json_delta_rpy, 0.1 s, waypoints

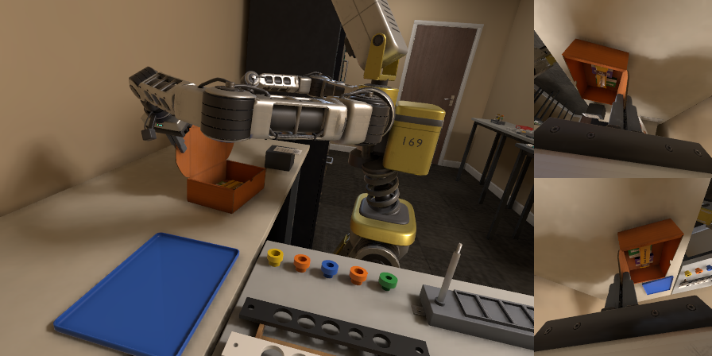R 508 -95 1036, 1 56 -83, -100 3 1, 2. L 515 206 1038, -2 -57 -82, 100 -2 -1, 2. Base. Camera 7 909 1277, 31 -89 -34, -93 -36 9

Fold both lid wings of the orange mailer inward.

{"right": {"position": {"x": -1.8, "y": 9.0, "z": -5.0}, "rotation": {"roll": 0.3, "pitch": 0.5, "yaw": -2.0}, "grip": 0.00}, "left": {"position": {"x": -1.5, "y": -8.7, "z": -6.1}, "rotation": {"roll": -0.4, "pitch": 0.4, "yaw": 1.5}, "grip": 0.00}, "base": {"forward": 0.1, "left": 0.1, "turn_left": 0.0}}
